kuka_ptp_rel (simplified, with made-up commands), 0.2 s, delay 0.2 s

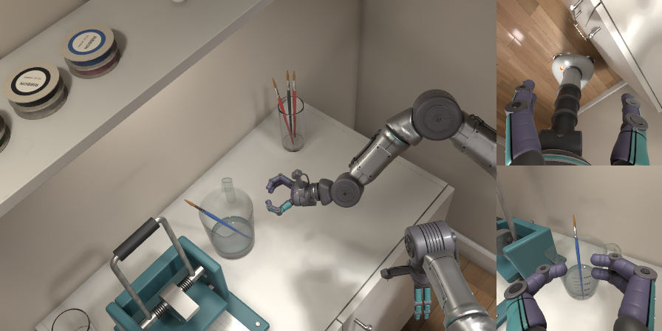R joints 128 33 20 94 7 42 47, 530 -279 1001, 96 -17 -22, -17 -98 3, 21, tips 0 -17 84, 8 16 85, -8 16 85. L joints 123 4 80 92 123 82 -7, 273 -41 1006, 0 0 -100, 0 -100 0, 83, tips 0 50 96, 8 -49 97, -8 -49 97. Torso joints 283. Camera 491 407 2005, 6 -61 -79, -99 4 -10

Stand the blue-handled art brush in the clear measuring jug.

R: PTP_REL {A1 0.51, A2 0.35, A3 -0.22, A4 0.88, A5 -0.13, A6 0.39, A7 -0.08}
